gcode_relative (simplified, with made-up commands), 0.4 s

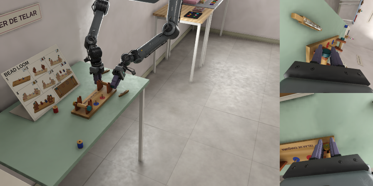R 603 -52 59, 0 0 -100, -100 -2 0, 24. L 598 66 58, 87 2 -50, 50 0 87, 29. Base. Camera 1778 798 952, -75 -35 -57, -43 90 1

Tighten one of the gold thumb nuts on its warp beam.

T1 G91 G1 X0.0 Y0.0 Z0.0 A0.0 B0.0 C0.0 S35.5
T2 G91 G1 X0.0 Y0.0 Z0.0 A0.0 B0.0 C0.0 S19.3
